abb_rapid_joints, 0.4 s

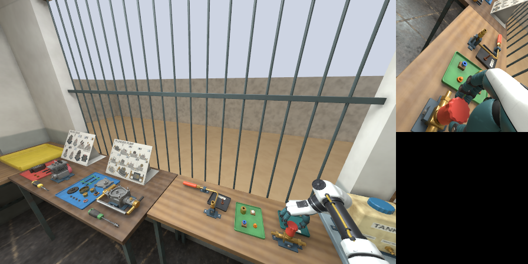R joints 35 44 64 73 -97 -76, 477 -475 121, 0 -1 -100, 43 90 0, 35, tips 14 21 124, 24 71 125, 6 71 125, -10 40 60, -21 40 54. Torso joints 412. Base. Camera 89 -12 735, 93 -7 -35, -7 -100 0
MoveAbsJ [34.5,43.9,64.4,72.8,-96.6,-75.6], vmax, fine, tool0;
g_MoveTo 34.6;
Set_thumb [14.4,21.3,123.9];
Set_index [24.1,71.0,125.3];
Set_middle [5.6,70.7,125.4];
Set_ring [-9.7,40.2,60.1];
Set_little [-20.8,40.5,54.3];
Set_torso [411.9];
Set_base [0.0,0.0,0.0];

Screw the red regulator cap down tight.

MoveAbsJ [11.5,52.2,90.7,66.2,-67.2,-23.5], vmax, fine, tool0;
g_MoveTo 19.8;
Set_thumb [17.0,43.7,118.1];
Set_index [22.6,59.2,122.4];
Set_middle [5.3,58.9,121.4];
Set_ring [-9.7,40.7,57.4];
Set_little [-20.9,40.3,52.6];
Set_base [-0.2,0.0,0.0];
